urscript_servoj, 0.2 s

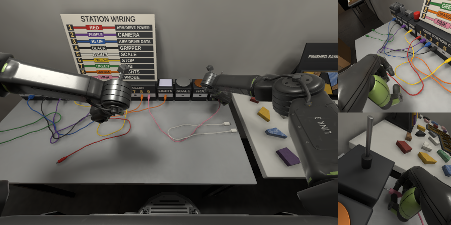R joints 86 21 -118 60 -116 80 -35, 627 -280 859, 25 0 -97, -1 -100 0, 1, tips 18 35 106, 19 56 107, 7 45 63, -10 43 56, -22 42 51. L joints 109 38 -117 127 -109 103 -5, 424 220 998, 30 -5 -95, -13 -99 2, 11, tips 18 -28 106, 18 -66 107, 6 -43 74, -10 -41 66, -22 -39 60. Torso joints 451. Base. Head 0 51. Camera 100 0 1414, 62 0 -78, 0 -100 0
servoj([1.4967, 0.3716, -2.0613, 1.0547, -2.0188, 1.3938, -0.6043]) # right
rq_move(254) # right
set_thumb([0.018, 0.035, 0.106]) # right
set_index([0.019, 0.056, 0.107]) # right
set_middle([0.007, 0.045, 0.063]) # right
set_ring([-0.010, 0.043, 0.056]) # right
set_little([-0.022, 0.042, 0.051]) # right
servoj([1.8947, 0.6625, -2.0368, 2.2128, -1.9000, 1.7922, -0.0845]) # left
rq_move(225) # left
set_thumb([0.018, -0.028, 0.106]) # left
set_index([0.018, -0.066, 0.107]) # left
set_middle([0.006, -0.043, 0.074]) # left
set_ring([-0.010, -0.041, 0.066]) # left
set_little([-0.022, -0.039, 0.060]) # left
set_torso([0.451])
set_base([0.000, 0.000, 0.0000])
set_head([0.0015, 0.8970])

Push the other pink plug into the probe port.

servoj([1.4924, 0.3587, -2.0582, 1.0226, -2.0166, 1.3859, -0.6208]) # right
rq_move(255) # right
set_thumb([0.020, 0.050, 0.098]) # right
set_index([0.022, 0.042, 0.098]) # right
set_middle([0.007, 0.044, 0.064]) # right
set_ring([-0.010, 0.043, 0.055]) # right
set_little([-0.021, 0.041, 0.051]) # right
set_thumb([0.017, -0.028, 0.106]) # left
set_little([-0.021, -0.039, 0.060]) # left
set_base([0.000, 0.000, -0.0002])
